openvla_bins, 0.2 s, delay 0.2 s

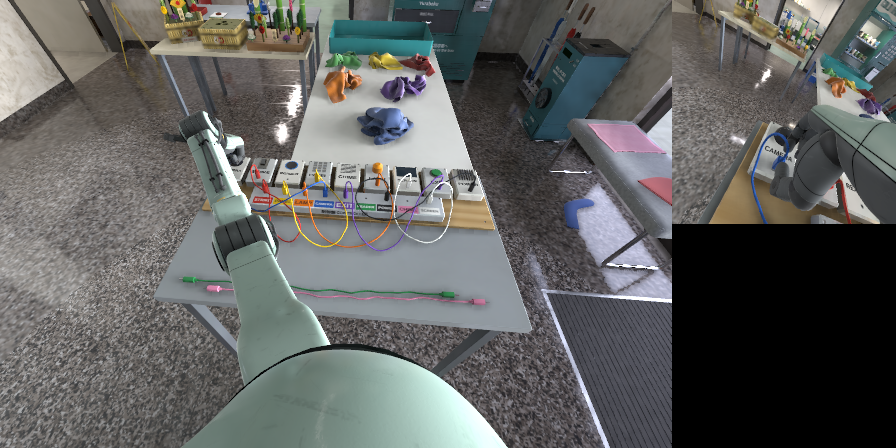R -356 -183 929, -15 61 78, 18 -76 63, 9, tips 23 36 129, 23 77 131, 8 53 89, -13 49 79. Base. Camera 678, 0 -63 -77

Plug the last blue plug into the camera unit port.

128 128 128 128 128 128 7 128 131 128 129 124 128 128 128 128 128 128 128 128 128 128
